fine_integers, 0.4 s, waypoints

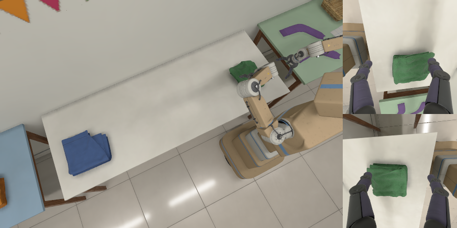R 403 -177 222, 16 2 -99, -98 10 -16, 126, tips 0 -73 146, 0 73 147. L 406 123 223, 16 -3 -99, 98 7 16, 126, tips 0 73 146, 0 -73 146. Base. Camera 36 865 1512, 30 -13 -94, -44 -90 -2
40266,-17717,22247,-20217,22232,-1422,12610,0,-7319,14632,0,7323,14659,40568,12327,22295,20441,21982,1364,12610,0,7325,14644,0,-7323,14640,0,0,0

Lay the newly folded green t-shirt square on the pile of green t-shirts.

38659,-17944,22472,-20439,22225,-1294,12610,0,-7467,14665,0,7354,14660,38992,13222,22498,20752,21982,1284,12610,0,7482,14573,0,-7356,14641,-1,-2,0
